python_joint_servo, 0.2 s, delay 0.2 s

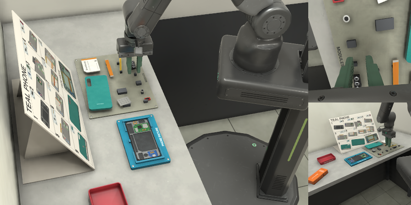R joints -20 46 107 1 27 88, 455 74 49, 0 1 -100, 93 36 0, 20. Torso joints 507. Camera 285 1229 1060, 6 -71 -71, -99 -14 6
arm.servo_j([-0.345, 0.805, 1.861, 0.013, 0.473, 1.537])
arm.gripper.move(0.020)
torso.move(0.507)

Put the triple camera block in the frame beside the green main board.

arm.servo_j([-0.189, 0.821, 1.845, 0.003, 0.476, 1.409])
